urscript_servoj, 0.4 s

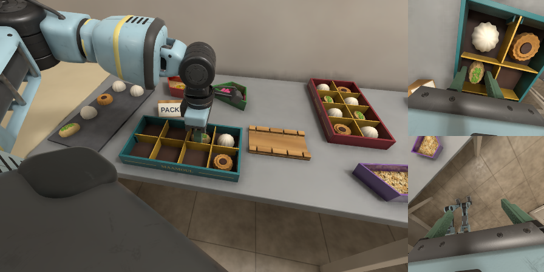R joints 157 65 -90 110 -62 115 -129, 397 -345 274, 0 0 -100, 0 -100 0, 110. L joints -43 127 68 114 96 -78 -7, 472 257 22, 1 0 -100, -91 -42 -1, 41. Torso joints 365. Base. Camera 193 46 406, 55 39 -74, 58 -81 0
servoj([2.7448, 1.1347, -1.5716, 1.9166, -1.0804, 2.0085, -2.2469]) # right
rq_move(0) # right
servoj([-0.7493, 2.2214, 1.1818, 1.9923, 1.6687, -1.3566, -0.1135]) # left
rq_move(159) # left
set_torso([0.365])
set_base([0.000, 0.000, 0.0000])

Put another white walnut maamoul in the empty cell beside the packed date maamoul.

servoj([2.7455, 1.1340, -1.5711, 1.9165, -1.0798, 2.0091, -2.2460]) # right
servoj([-0.6897, 2.2009, 1.2405, 1.9787, 1.7402, -1.4475, -0.1340]) # left
